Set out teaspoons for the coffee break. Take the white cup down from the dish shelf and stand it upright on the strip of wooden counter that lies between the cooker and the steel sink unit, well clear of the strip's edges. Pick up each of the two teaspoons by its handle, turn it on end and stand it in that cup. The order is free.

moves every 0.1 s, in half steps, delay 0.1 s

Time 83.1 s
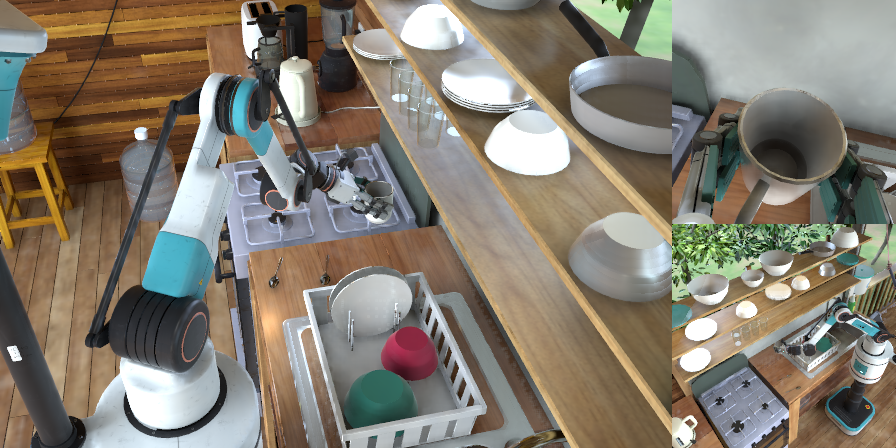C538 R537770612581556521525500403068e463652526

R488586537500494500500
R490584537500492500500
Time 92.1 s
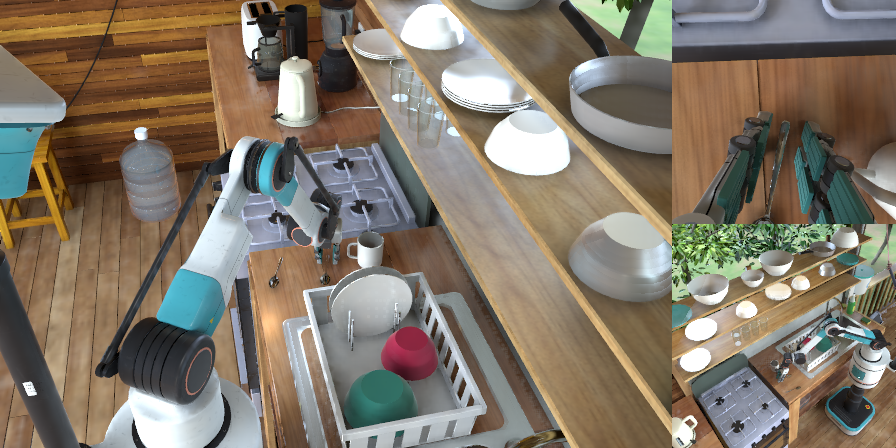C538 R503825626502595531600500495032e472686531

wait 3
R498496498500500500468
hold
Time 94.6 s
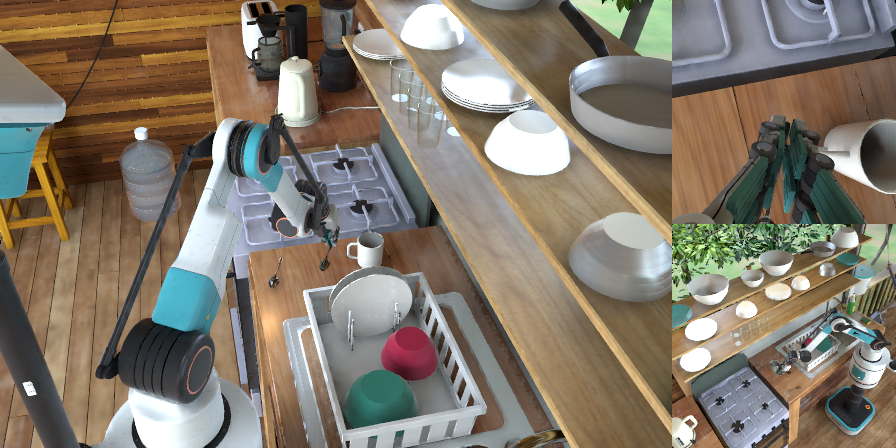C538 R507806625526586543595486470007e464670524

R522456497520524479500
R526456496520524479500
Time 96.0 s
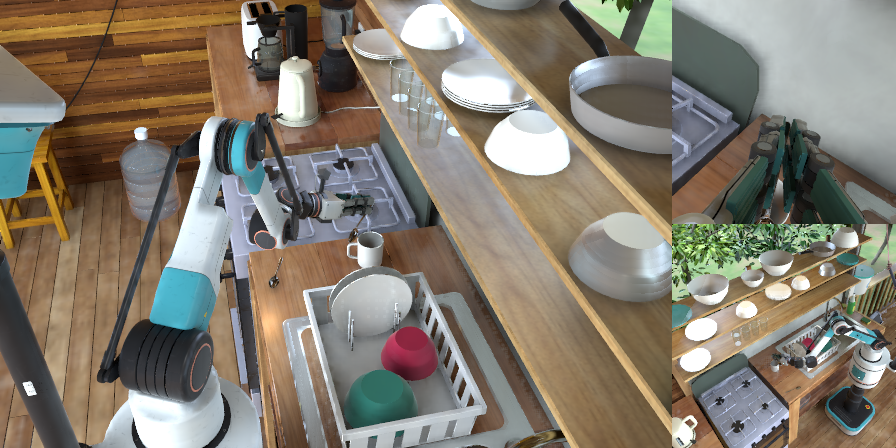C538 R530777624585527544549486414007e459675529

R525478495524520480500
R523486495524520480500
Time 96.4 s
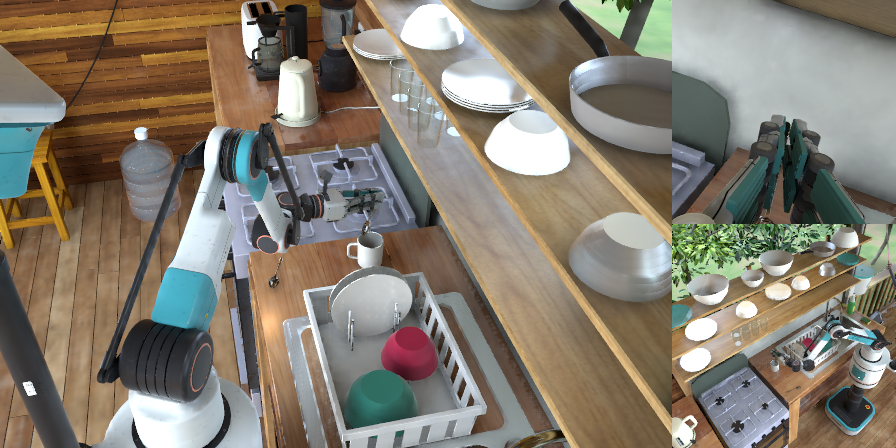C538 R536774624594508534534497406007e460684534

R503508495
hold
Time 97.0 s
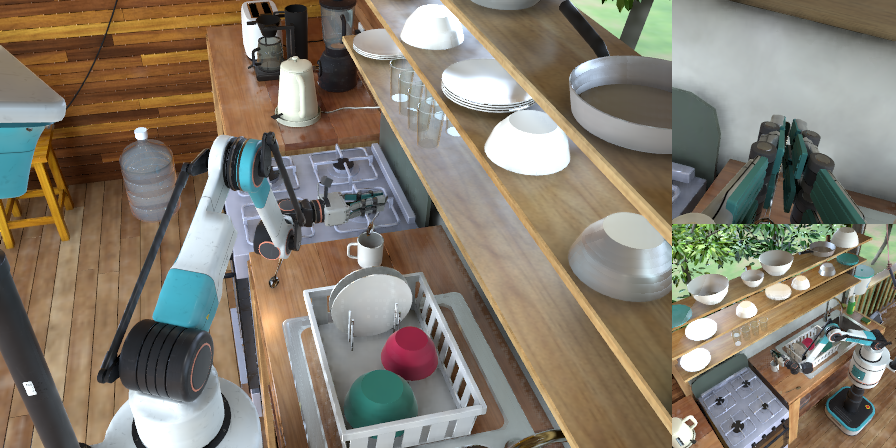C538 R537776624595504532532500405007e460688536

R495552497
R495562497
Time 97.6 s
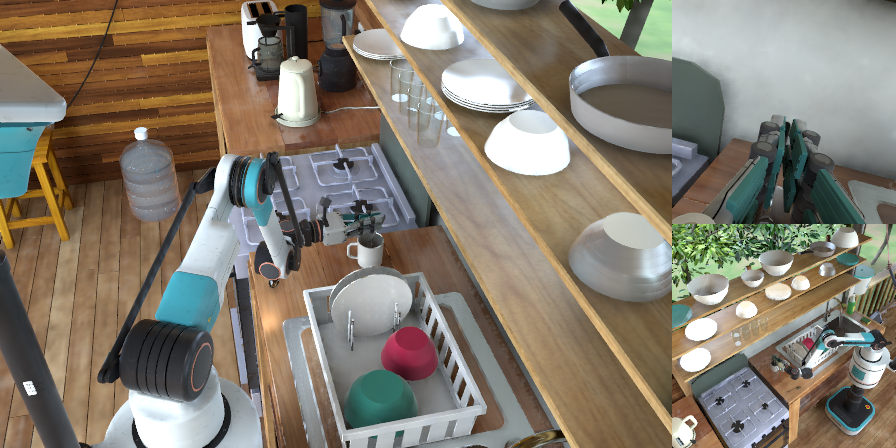C538 R535796623595503532532500405007e461706541

R497526497
R497514497500500500510
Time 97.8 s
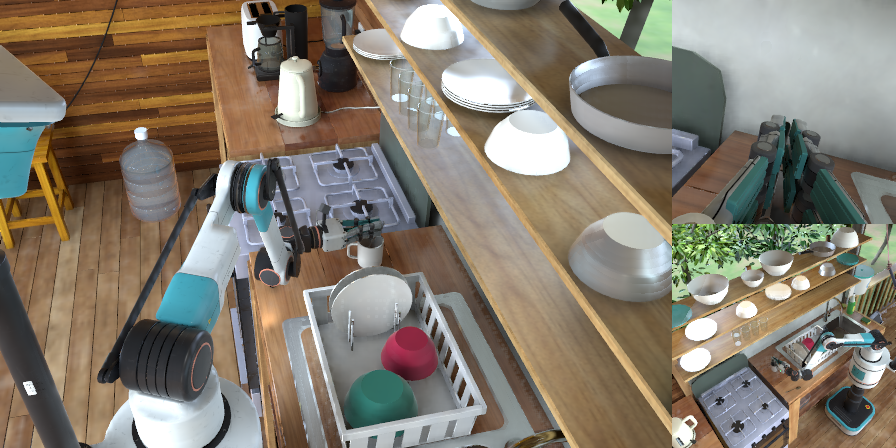C538 R535800623595503532532500405007e461709542

R497504497500500500508
hold
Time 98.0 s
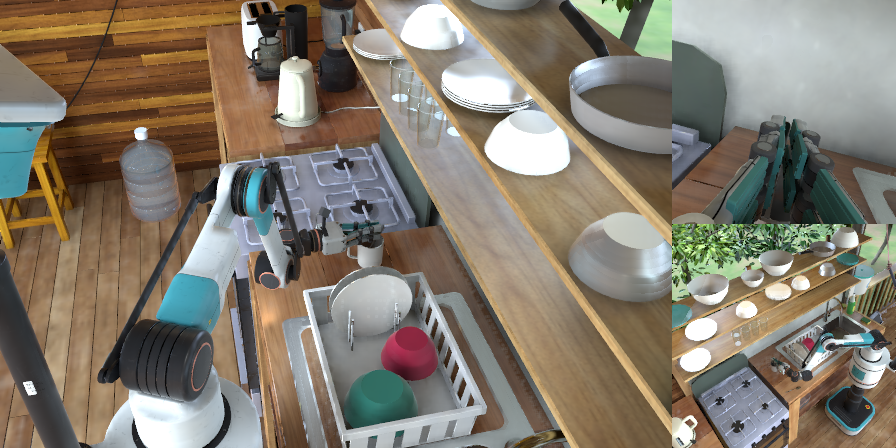C538 R535801623595503532532499405008e461710542

hold
hold
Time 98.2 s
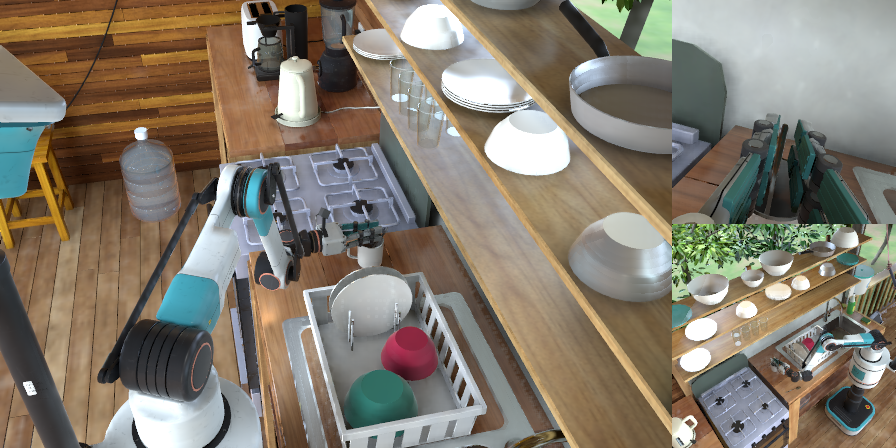C538 R535801623595503532532500405015e461710542

hold
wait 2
R484492493
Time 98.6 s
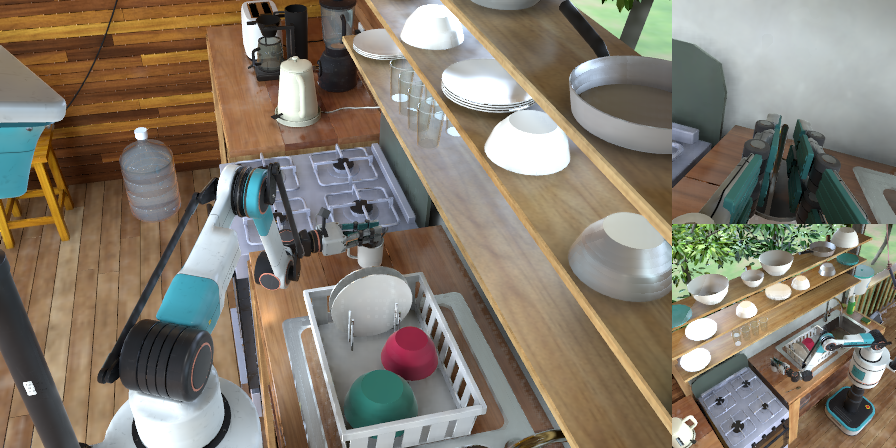C538 R535801623595504532532499405015e461710542

R467486489
R443476482498498502500
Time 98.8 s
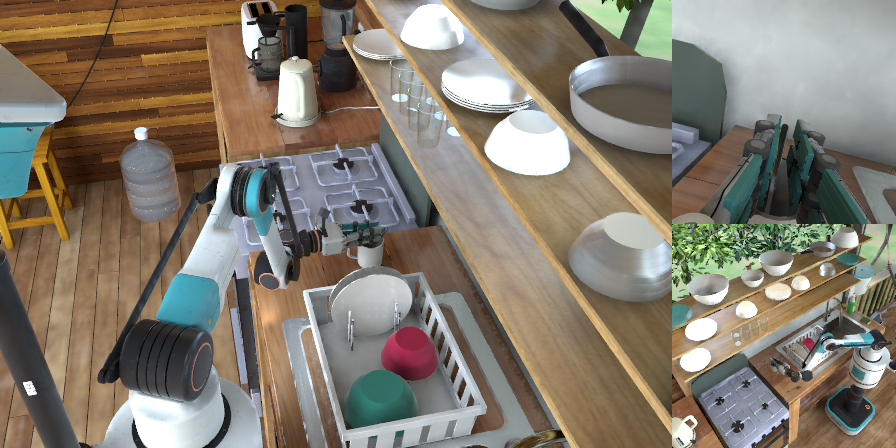C538 R533801622595504532532499405015e459708542

R428470479493494506500
R429476485486488511500
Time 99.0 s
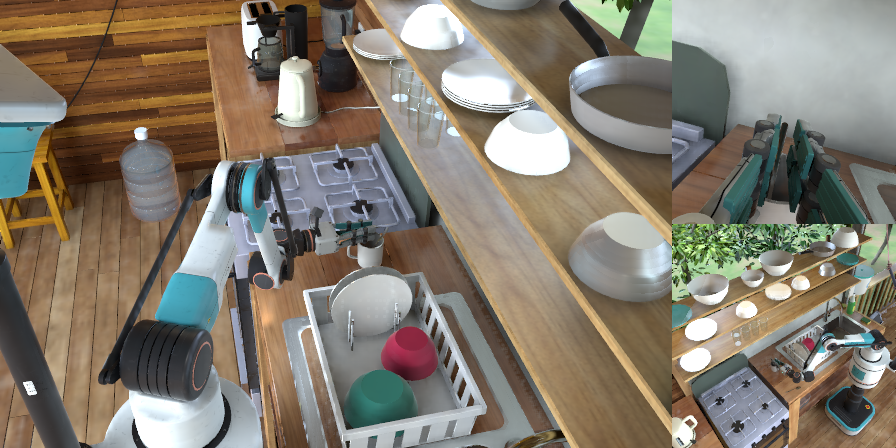C538 R526798620594505533533499406015e455702542

R441488494481484516500
R451498500478480519500
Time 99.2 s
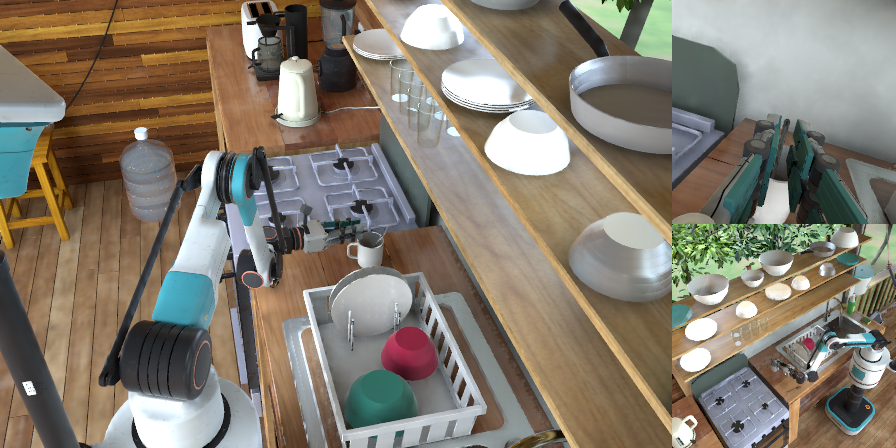C538 R519796619592512537538494408015e452695540

R453504502476480520500
R451506502476480520500
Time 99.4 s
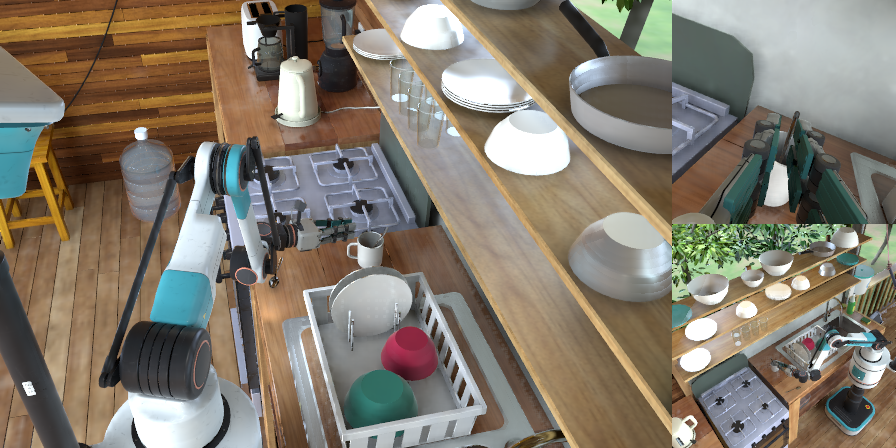C538 R514797619588522543546489412015e450689538

R451508502478480519500
R453512502478480519500
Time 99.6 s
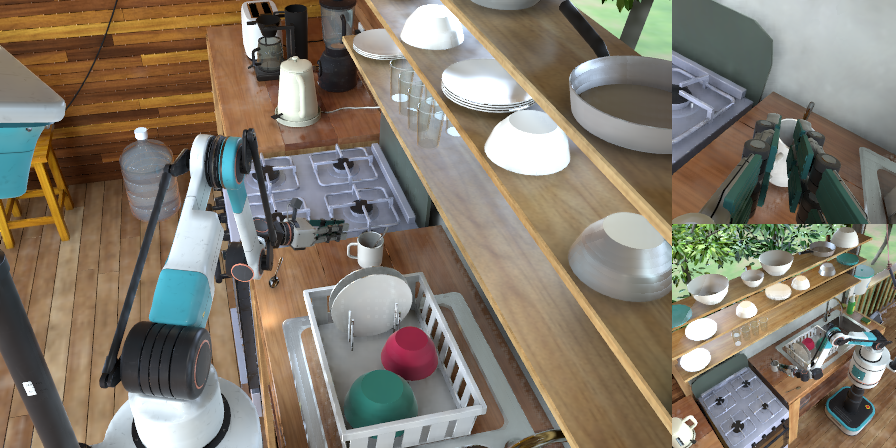C538 R508798620582533547553485417015e449684536

R451514502476478522500
R451514502476478522500
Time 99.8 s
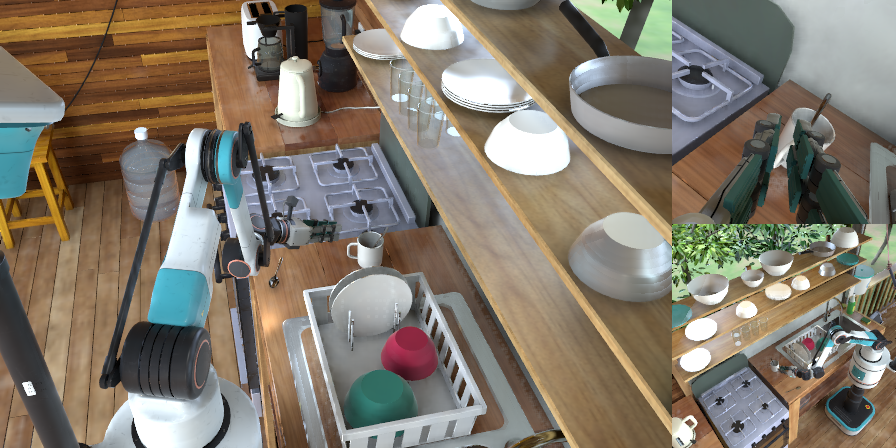C538 R503800620576543549561482423015e448680534

R451512502478478519517
R451514502478478519500
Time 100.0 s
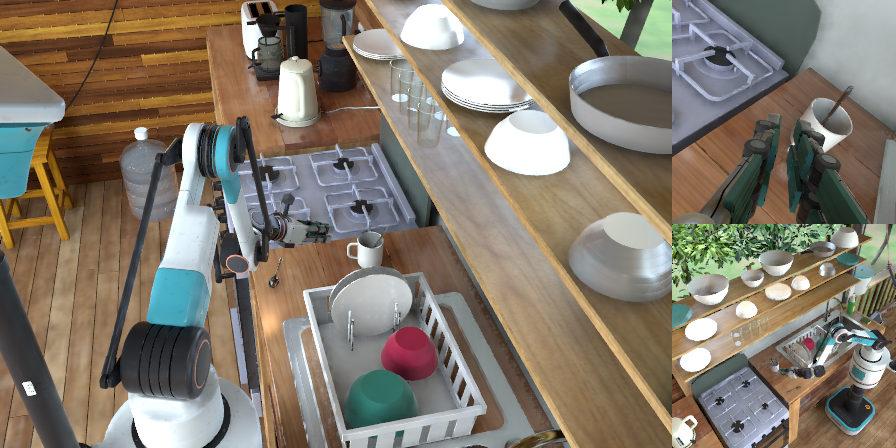C538 R498802621568553551568480430015e448676532

R451516502478478521500
R453516502478478521500
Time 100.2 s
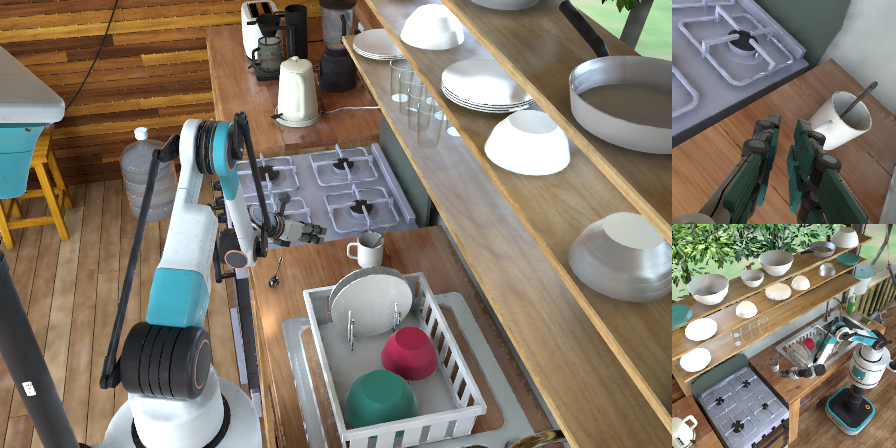C538 R492804621560562551575479438030e448673530

R455514501480478521500
R455514501480478521500
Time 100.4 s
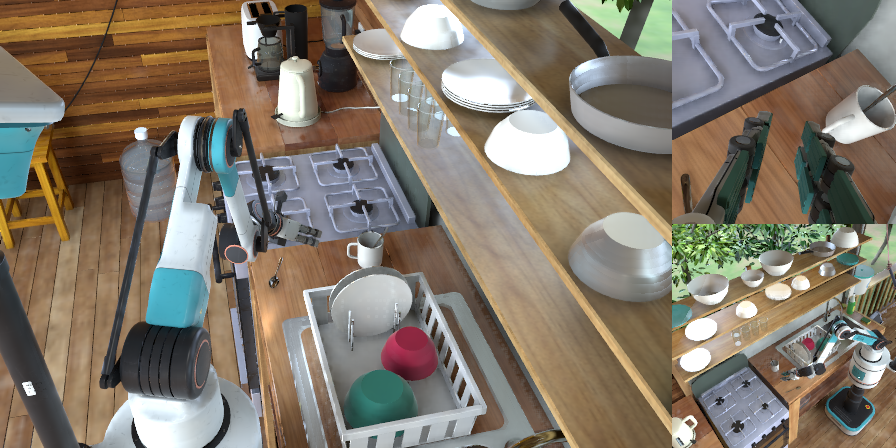C538 R487806622550570550582480446032e448671529

R455516500478478519500
R457518501478478519500
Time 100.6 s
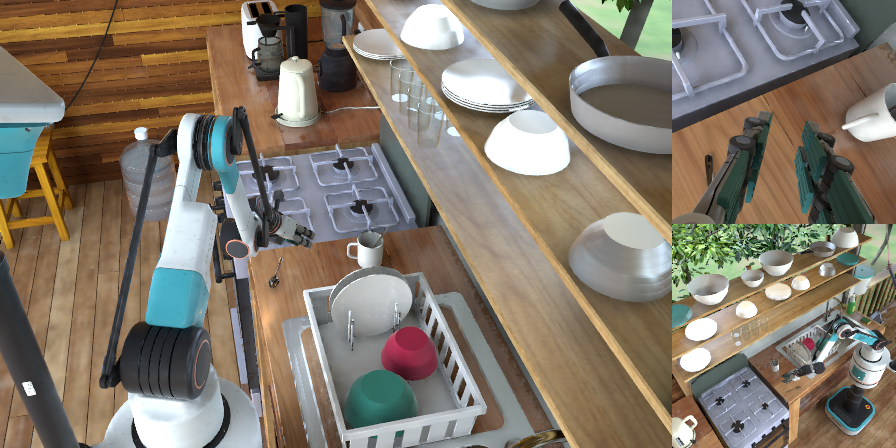C538 R482808622541578548587482454032e448670528

R459518501480476521500
R463518500480476521500
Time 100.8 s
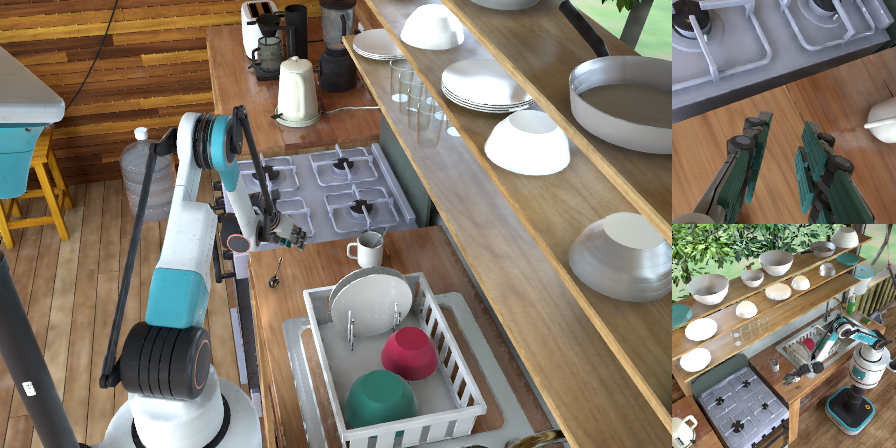C538 R477810622531584544592485464032e449670528

R465518497480478521500
R467524499480478521500
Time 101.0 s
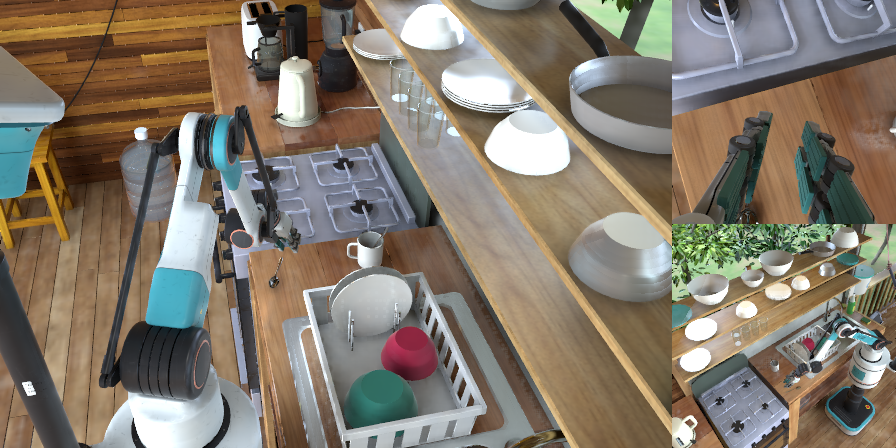C538 R473813622521589540596490473032e450670528

R471530500482478520500
R484532499487484515500
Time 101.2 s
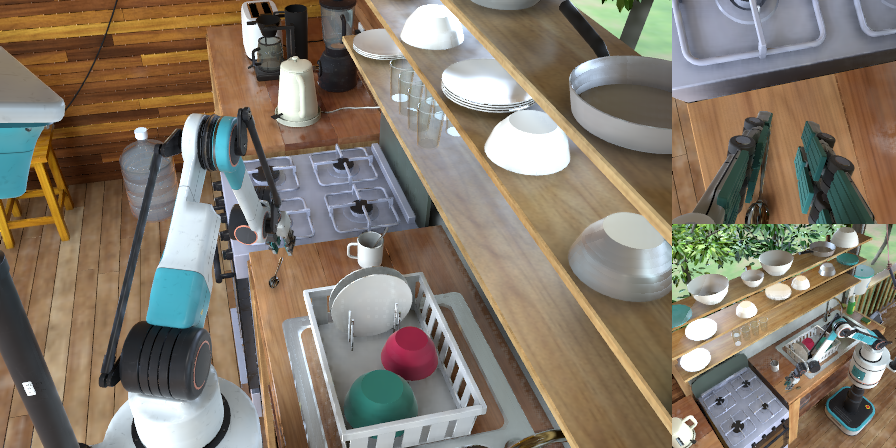C538 R469816622510593535598496482032e451673529

R493528497
R497516497498498502500
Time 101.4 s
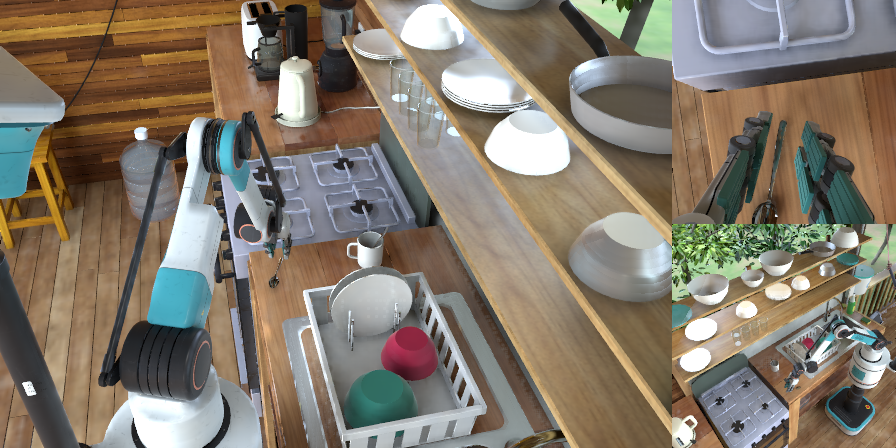C538 R468819623504595531599500487032e452676531

hold
hold
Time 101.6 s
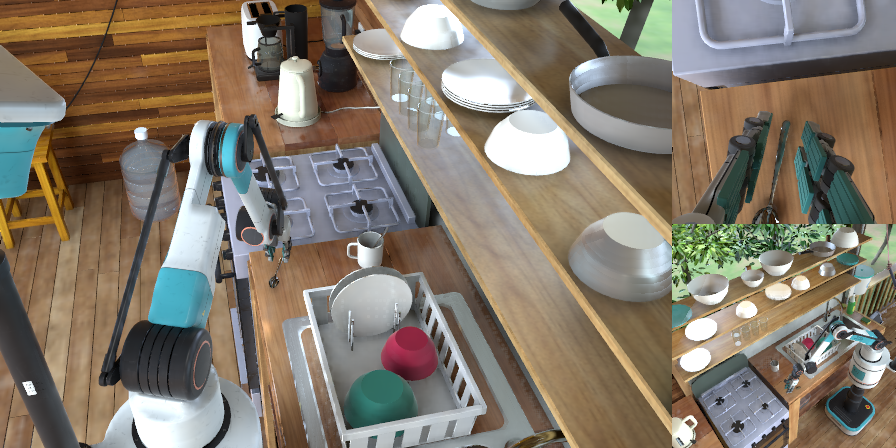C538 R467821622504595531599500488032e453676531

hold
R500498498
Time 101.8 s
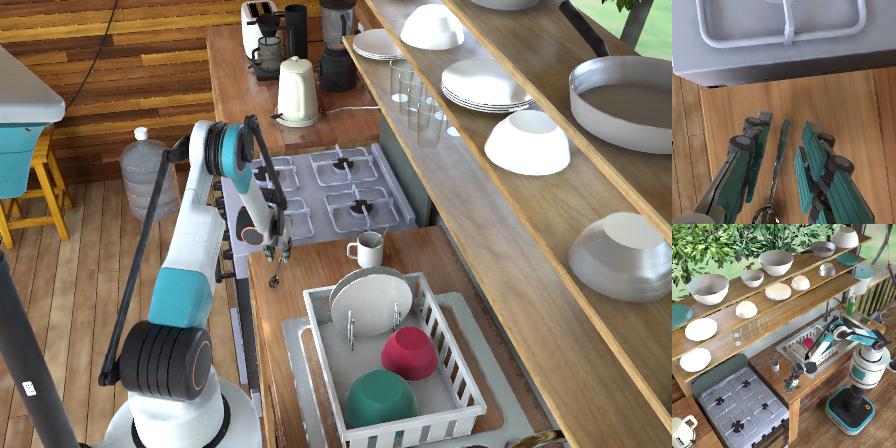C538 R468821622504595531599500488032e453676531

R500502500
R500506500
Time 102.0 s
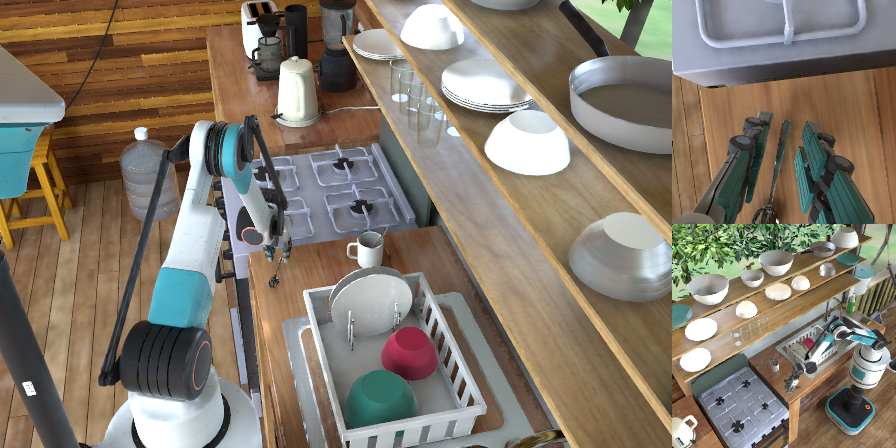C538 R468821622504595531599500488032e453677532

R502508500
R502508500
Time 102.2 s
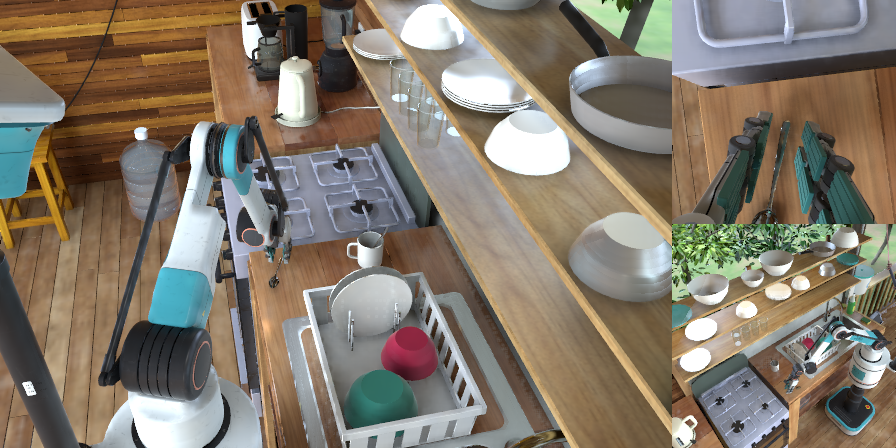C538 R468823623504595531599500488032e453678532

R500508498
R498506498
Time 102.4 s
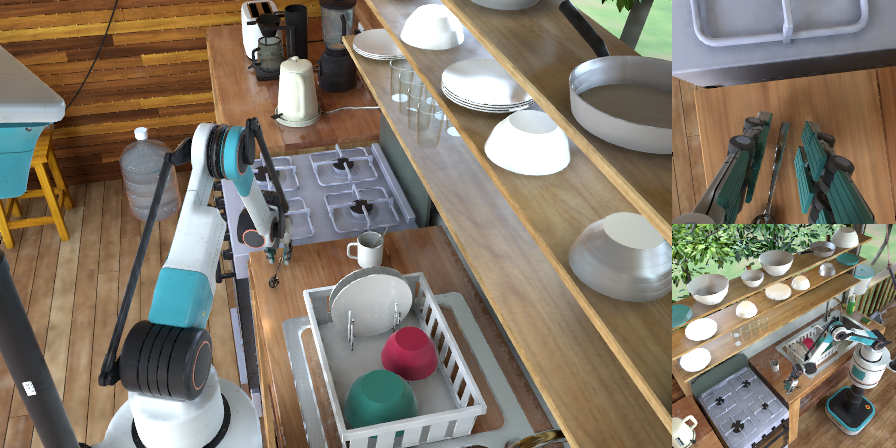C538 R468824623504595531599500488032e453679533

R498506498
R500508498
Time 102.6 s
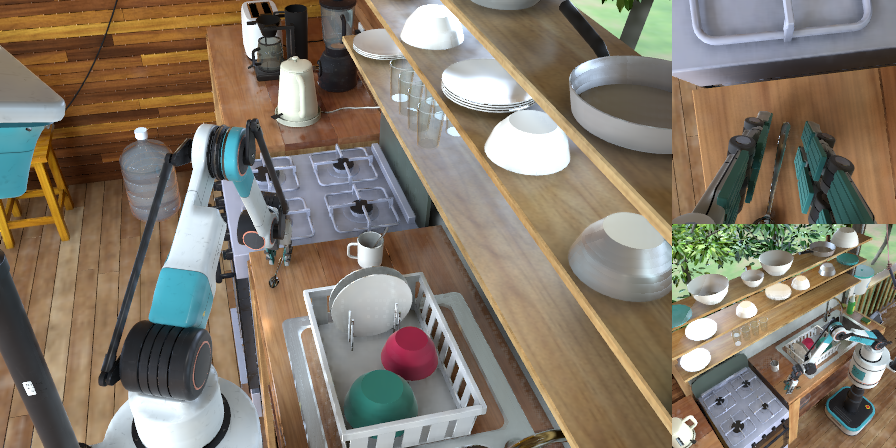C538 R468825623504595531599500488032e453680533

R500508498
R500496498
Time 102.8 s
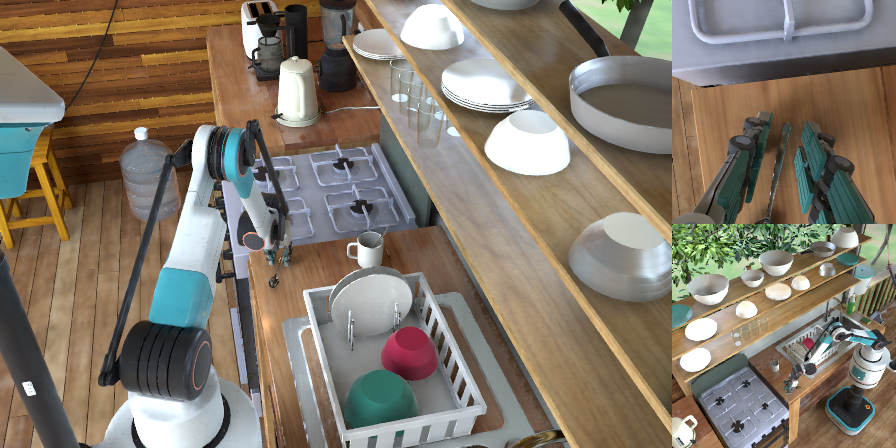C538 R468825623504595531599500488032e453680533

hold
R500498498
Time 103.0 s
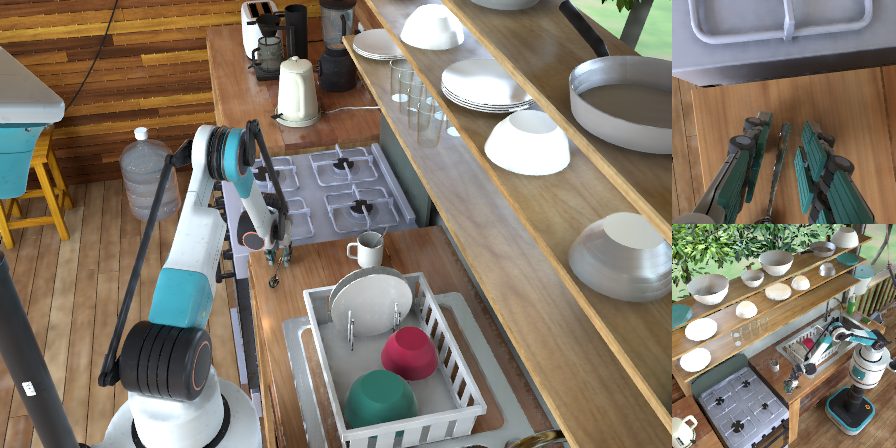C538 R468825623504595531599500488032e453680533

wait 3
R500498498500500500468
hold
hold
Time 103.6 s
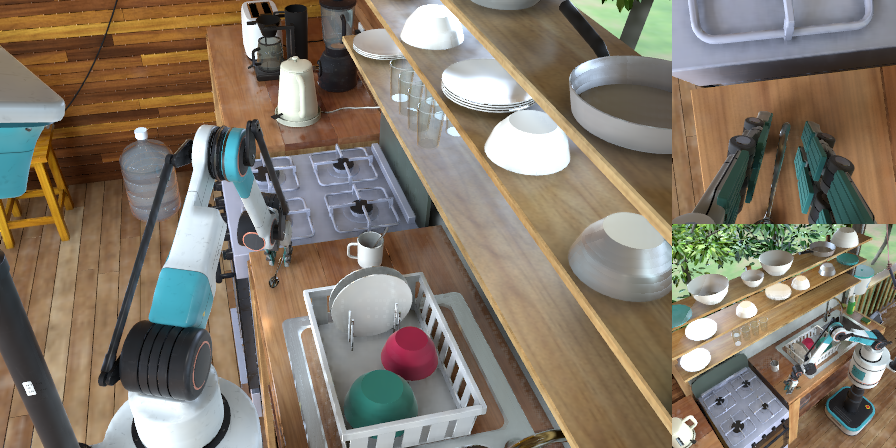C538 R468825623504595531599500488032e453680533

hold
hold
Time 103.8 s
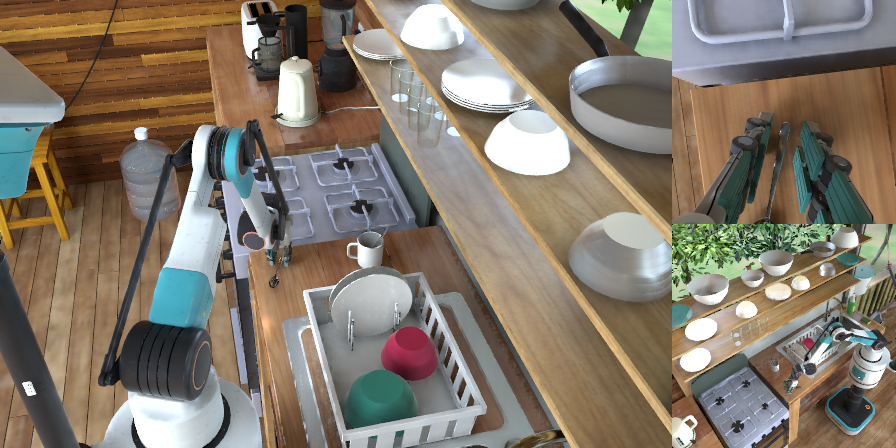C538 R468825623504595531599500488010e453680533

hold
R500492498
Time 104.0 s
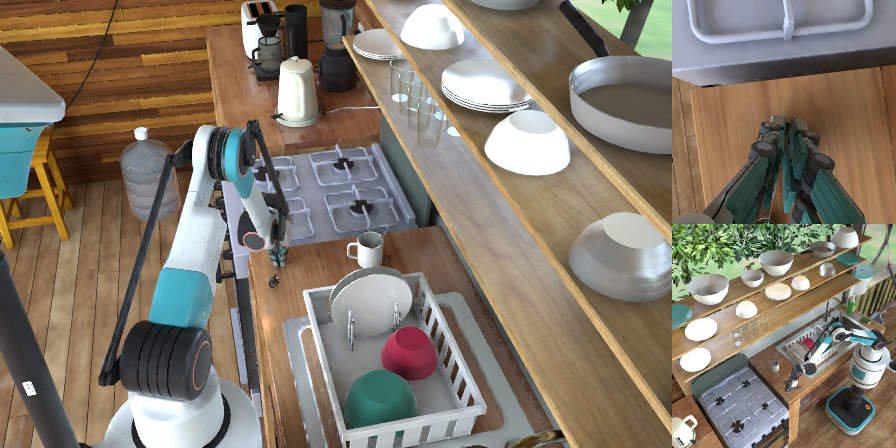C538 R468825623504595531599500488007e453680533

R497476497
R497462497
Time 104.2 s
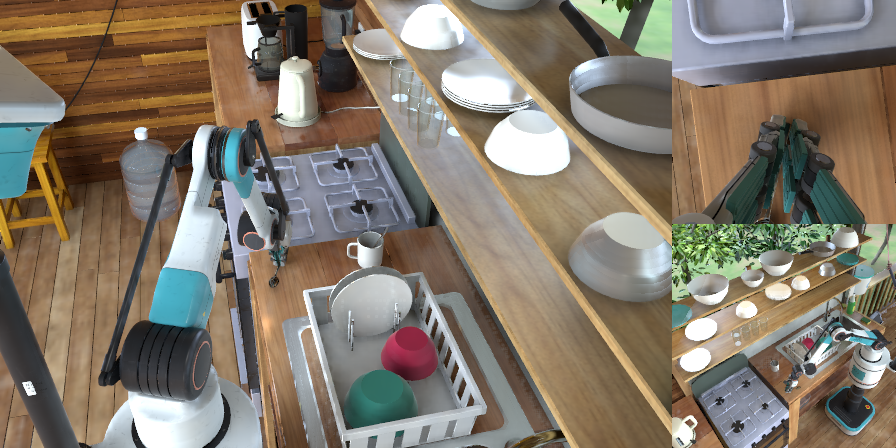C538 R468825623504595531599500488007e453679533

R499472496
R500488498
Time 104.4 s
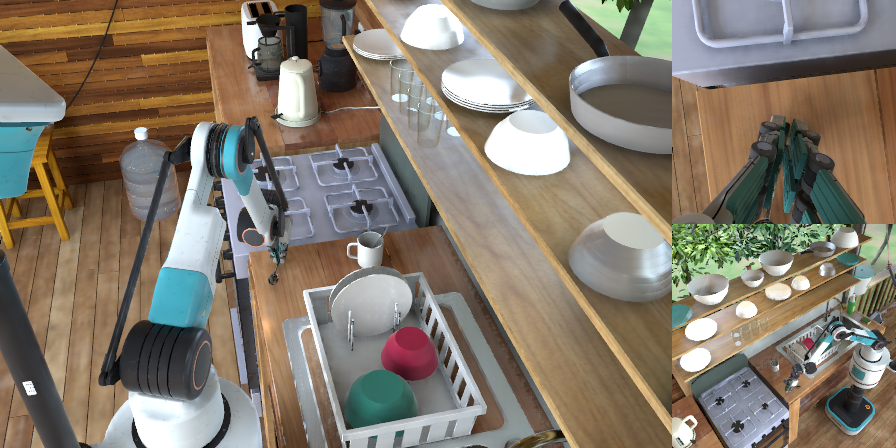C538 R468821623504595530599500488007e453676531

hold
hold
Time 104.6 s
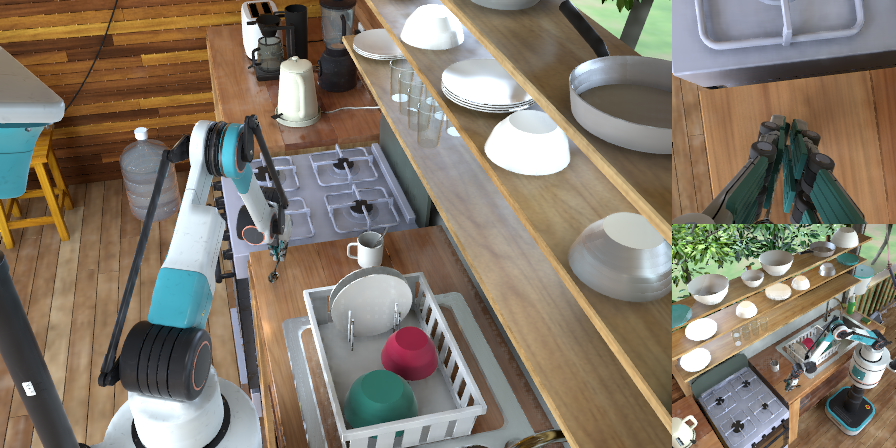C538 R468820623504595531599500488007e453676531

R502484498502502498500
R508468498505506495500
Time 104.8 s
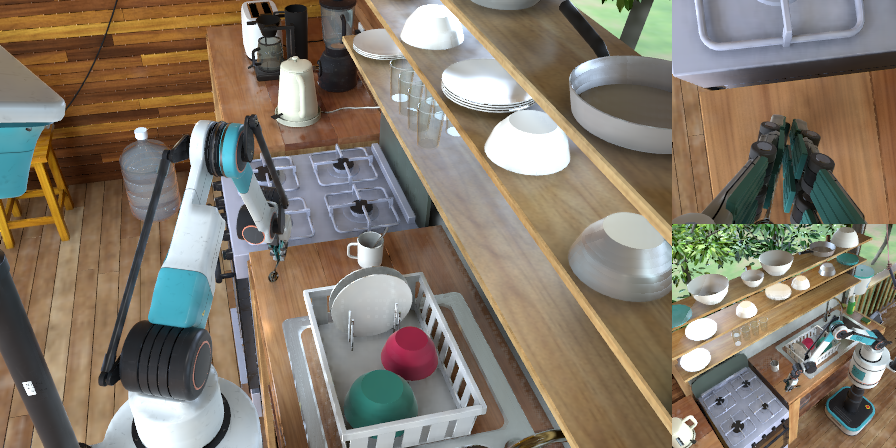C538 R468820623504595531599500487007e453675531

R520454498512514489500
R531448500517520482500
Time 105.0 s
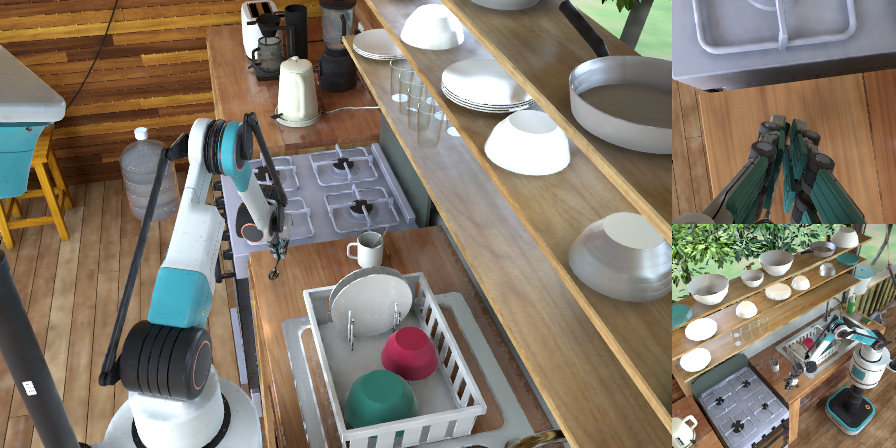C538 R470816623507594533599498484007e452672529

R541450499520522479500
R545454500520524479500
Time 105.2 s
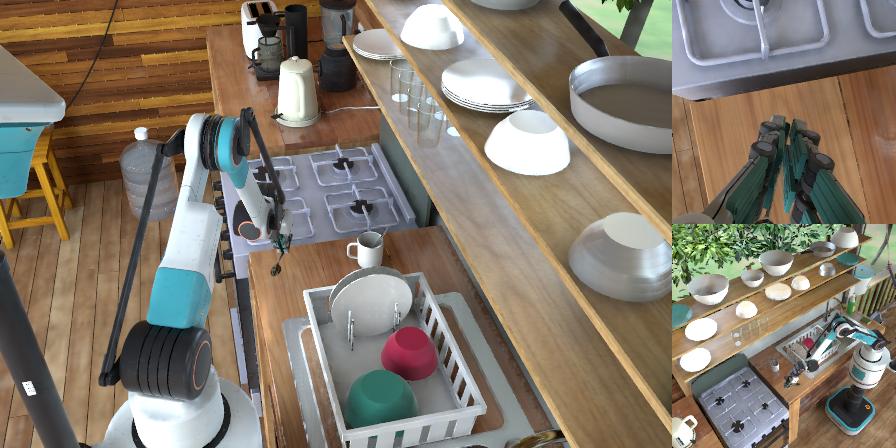C538 R473811623517591538597492476007e451668526

R549456500520524479500
R553456499520522479500
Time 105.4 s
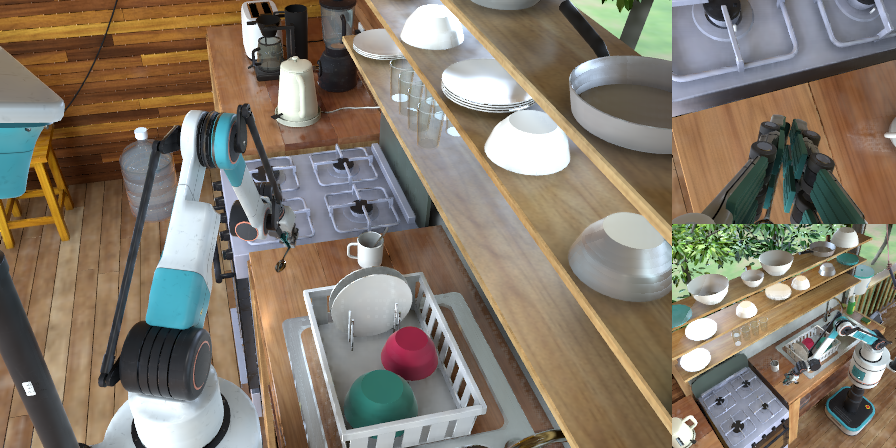C538 R479806624527586543593487466007e450666525

R555456498522522479500
R557456498522524479500
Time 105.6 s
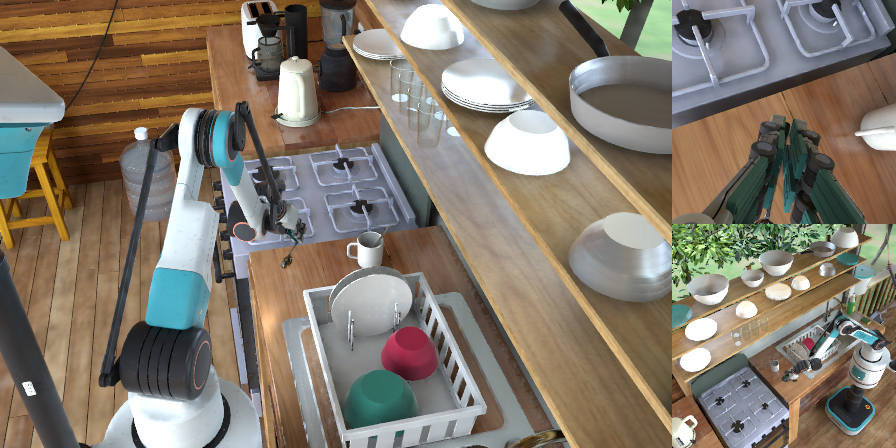C538 R485801624537580547589484458007e450665524

R559456499522524479500
R561456499522522481500
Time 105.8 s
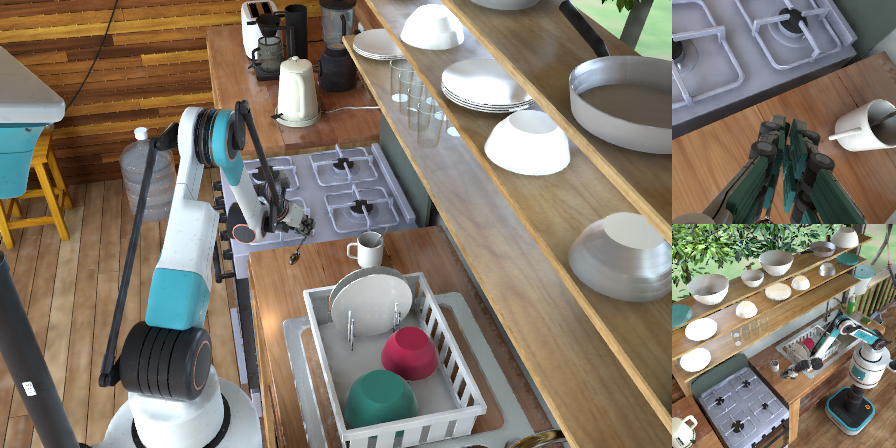C538 R491797624547573550584481449007e450665524

R561458497522522481500
R561458497522524479500
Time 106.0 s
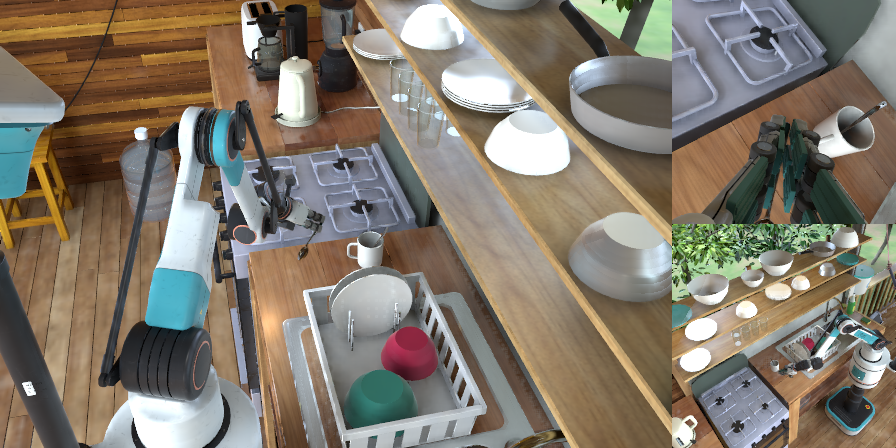C538 R498792624556565551578480440007e451665524

R561456497522522479500
R561458497522522479500
